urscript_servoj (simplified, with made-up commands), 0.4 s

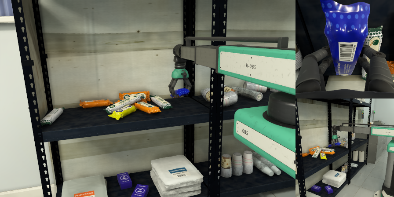R joints 91 194 189 0 -90 -91, 31 -863 71, 0 0 -100, 100 0 0, 49, tips 18 -32 147, 18 33 147, -18 34 147, -18 -35 147. Torso joints 588. Camera 517 459 412, -21 -95 -25, -97 23 -4
servoj([1.5918, 0.194, 0.189, -0.0024, -1.5688, -1.5930])
rq_move(157)
set_thumb([0.018, -0.032, 0.147])
set_index([0.018, 0.033, 0.147])
set_middle([-0.018, 0.034, 0.147])
set_ring([-0.018, -0.035, 0.147])
set_torso([0.588])

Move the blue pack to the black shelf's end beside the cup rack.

rq_move(161)
set_thumb([0.018, -0.031, 0.147])
set_index([0.018, 0.031, 0.147])
set_middle([-0.018, 0.031, 0.147])
set_ring([-0.018, -0.031, 0.147])
set_torso([0.540])
